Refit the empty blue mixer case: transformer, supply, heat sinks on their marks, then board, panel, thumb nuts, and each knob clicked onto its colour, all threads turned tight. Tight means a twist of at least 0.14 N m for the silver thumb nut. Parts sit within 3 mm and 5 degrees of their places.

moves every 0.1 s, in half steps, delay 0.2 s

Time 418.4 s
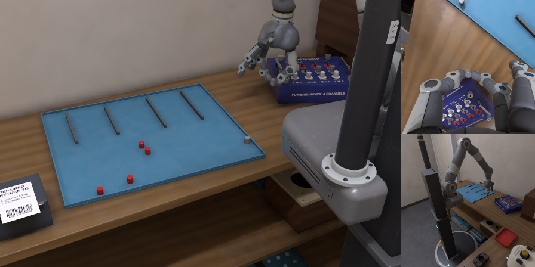C533 R562649566497600502421496562010t500482676i530598676m500516677r470595676e577507497

R577500602501520502500
R577500602501518502500e518546558
R576502601502518499500e516550559
R566510593502516499500e519552557
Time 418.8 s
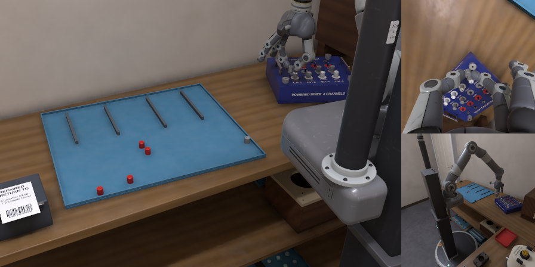C533 R580649589496600502432496573010t500482676i530598676m500516677r470595676e582516510

R557518577503514501500
R534526547503510501500
R511528517
R499520503
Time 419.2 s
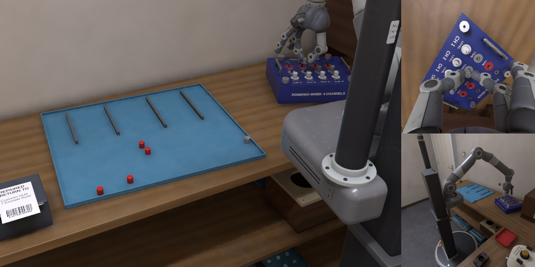C533 R594652608497600502440496580010t500482676i530598676m500516677r470595676e586528523

R500510500
hold
hold
hold
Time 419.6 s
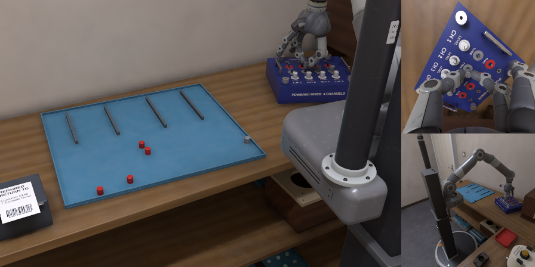C533 R595656609497600503441496581010t500482676i530598676m500516677r470595676e587531526

hold
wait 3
R500508500
R498514501
R498516501
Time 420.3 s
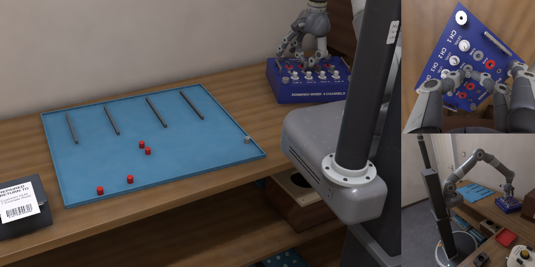C533 R595656609497600504441495581010t500482676i530598676m500516677r470595676e587531526

R500512500
hold
R500502500
hold
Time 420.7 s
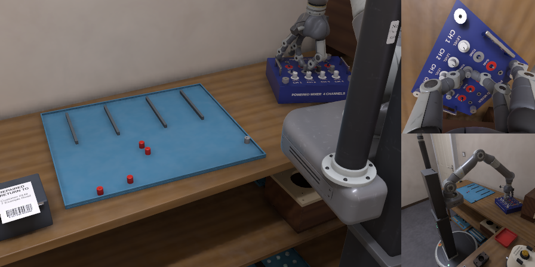C533 R594659609497600503441495581010t500482676i530598676m500516677r470595676e587532527

hold
R500502500t500508497m500487495
R500504500t500503499m500496499
Rt500499500m500501500
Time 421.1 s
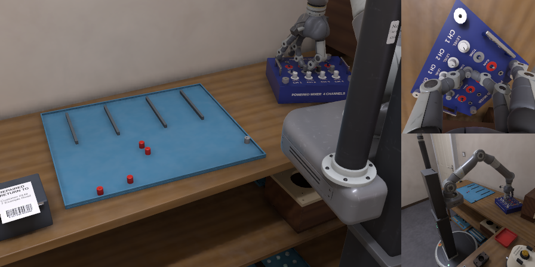C533 R594659609497600503441495581010t500482676i530598676m500516677r470595676e587533527

Rt500498500m500502500
R499494498t500497500m500503500
R499484498t500500499m500499500
R502478499t500499500m500500499
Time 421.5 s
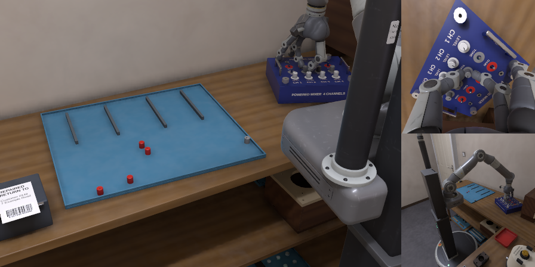C533 R594660609497600503441495581014t500480676i530598676m500518678r470595676e587533527

R502480499i500513492m500501500r500514493
R500488500i500516490r500517491
Rt500499500i500516490r500517490
Rt500499500i500515489r500516489
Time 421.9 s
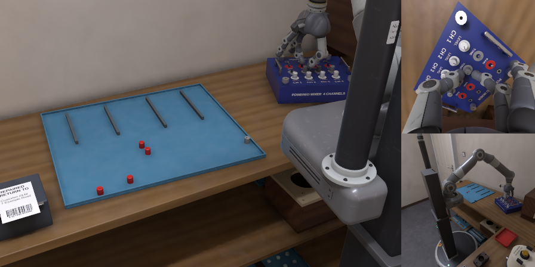C533 R595656609497600504441495581015t500479676i530600674m500518677r470598675e587531526

R500500500t500504500i500513490m500497500r500514489
Rm500496500
Rt500504500m500496500
Rt500504500m500496500
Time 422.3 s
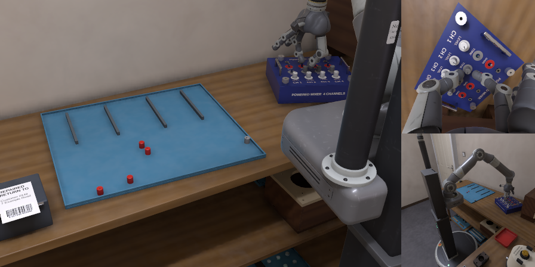C533 R594655609497600504441495581016t500479676i530621660m500519678r470621660e587531526

Rt500504500m500496500
Rt500504500m500496500
Rt500504500m500495500
Rt500504500m500495500
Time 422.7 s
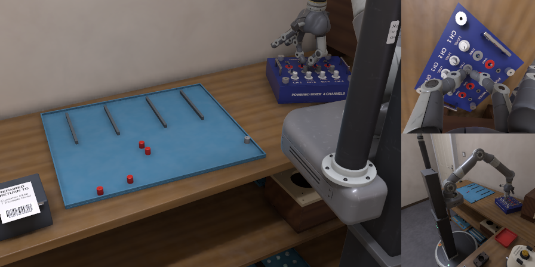C533 R594655609497600504441495581006t500484676i530625657m500514678r470620661e587531526

Rt500504500m500495500
R500502500t500504499i500499501m500494498
R500504500t500514494i500496503m500479490r500501499
R500512500t500510496i500491508m500485493r500492506
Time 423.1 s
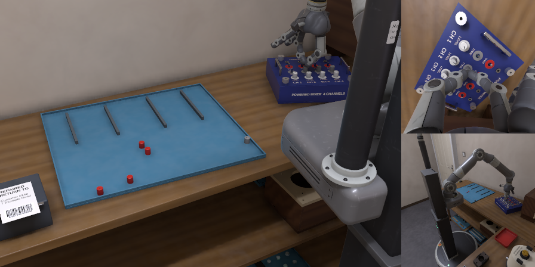C533 R594655609497600504441495581000t500488676i530625657m500509678r470620661e587531526

R500522500t500503499m500495498r500488509
R502530499499500498500t500502499i500492506m500497499r500495504
R502538499t500513494i500496503m500481491r500504497
R502538496t500525487i500499501m500465480r500506496
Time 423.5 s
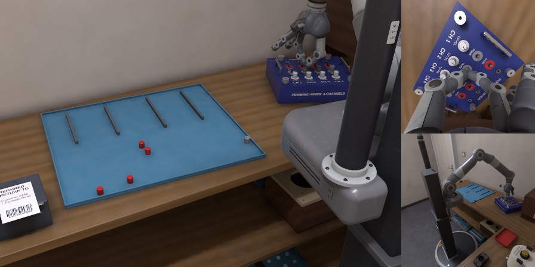C533 R594657610497600504441495581000t500489676i530618663m500507677r470610669e587531526

Rt500532481i500501499m500457471r500502498
Rt500531482i500499500r500499501
R502536496i500497502r500497502
R502532496t500529483i500496503m500458472r500495503
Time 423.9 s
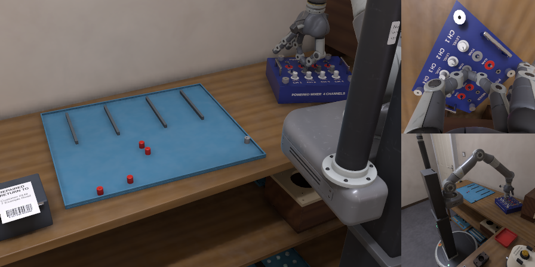C533 R594657610497600505441495580000t500490674i530612668m500507675r470612668e587532527

R502516496t500521489i500501499m500468482r500500499
R502496496t500505497i500509493m500490496r500510493
R498478489t500486501i500514489m500514502r500514490
R487464477500502500500t500485501i500512490m500516502r500513490
